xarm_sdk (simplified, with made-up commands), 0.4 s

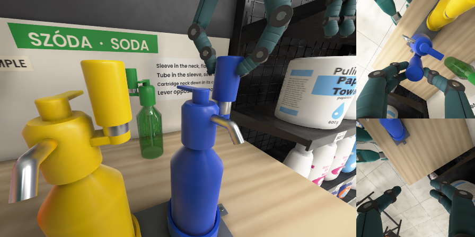R 426 -280 366, 0 1 -100, 98 -18 0, 59, tips 0 -39 145, 12 38 147, -12 37 147. L 392 -72 304, 0 0 -100, 56 83 0, 25, tips 0 21 144, 12 -21 146, -12 -20 146. Base. Camera 201 -1 299, 93 -1 -37, -1 -100 0
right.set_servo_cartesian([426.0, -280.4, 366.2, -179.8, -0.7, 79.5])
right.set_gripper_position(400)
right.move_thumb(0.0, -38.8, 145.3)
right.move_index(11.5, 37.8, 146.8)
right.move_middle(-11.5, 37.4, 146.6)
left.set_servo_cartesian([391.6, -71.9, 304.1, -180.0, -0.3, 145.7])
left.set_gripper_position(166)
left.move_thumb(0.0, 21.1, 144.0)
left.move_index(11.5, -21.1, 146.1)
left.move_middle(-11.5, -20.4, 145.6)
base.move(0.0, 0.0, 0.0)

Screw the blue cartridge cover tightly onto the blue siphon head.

right.set_gripper_position(402)
right.move_thumb(0.0, -38.8, 145.4)
right.move_index(11.5, 37.3, 146.6)
right.move_middle(-11.5, 37.8, 146.6)
left.set_servo_cartesian([391.6, -71.9, 300.2, -180.0, -0.3, 145.7])
left.set_gripper_position(67)
left.move_thumb(0.0, 0.0, 135.0)
left.move_index(11.5, -1.4, 139.1)
left.move_middle(-11.5, -2.7, 139.6)
base.move(-0.1, -0.2, 0.0)
